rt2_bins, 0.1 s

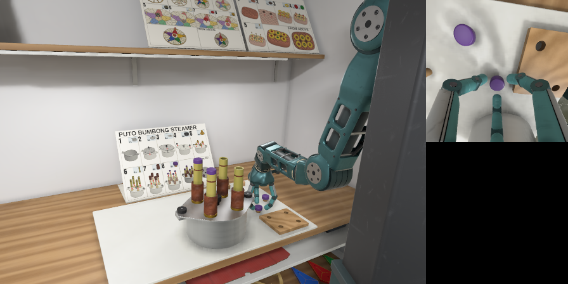R 484 128 42, 0 0 -100, -100 -5 0, 42, tips 0 -29 153, 26 15 153, -26 15 152. Base. Camera -486 351 573, 96 -4 -28, -4 -100 2

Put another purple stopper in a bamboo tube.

0 128 128 126 128 128 128 183 128 128 128 128 128 128 128 128 128 128 128 128
